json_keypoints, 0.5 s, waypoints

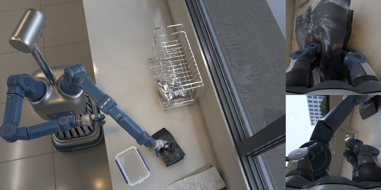R 370 295 281, 3 100 0, 0 0 -100, 48, tips 0 -36 116, 15 35 117, -15 35 118. L 585 653 35, 31 60 -74, 29 -80 -53, 25, tips 0 13 113, 15 -29 116, -15 -40 117. Camera 932 378 1870, -38 11 -92, 21 98 3
{"right": {"points": [365.4, 174.9, 281.7, 369.6, 294.9, 315.4, 369.5, 294.7, 247.1], "thumb": [0.0, -36.0, 115.9], "index": [15.1, 35.0, 117.3], "middle": [-15.4, 35.0, 117.6]}, "left": {"points": [547.5, 581.1, 122.8, 591.3, 635.4, 22.5, 578.1, 671.4, 46.5], "thumb": [0.0, 13.3, 112.9], "index": [15.4, -29.0, 116.2], "middle": [-14.5, -40.1, 116.9]}}

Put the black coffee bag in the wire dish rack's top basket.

{"right": {"points": [365.5, 175.1, 281.6, 369.8, 295.1, 315.5, 369.6, 294.9, 246.8], "thumb": [0.0, -35.7, 116.2], "index": [15.0, 34.7, 117.2], "middle": [-15.5, 34.8, 117.7]}, "left": {"points": [547.2, 582.0, 122.2, 587.3, 646.1, 28.5, 581.5, 662.0, 39.0], "thumb": [0.0, 2.1, 107.6], "index": [15.3, -16.1, 112.7], "middle": [-15.7, -27.3, 114.9]}}
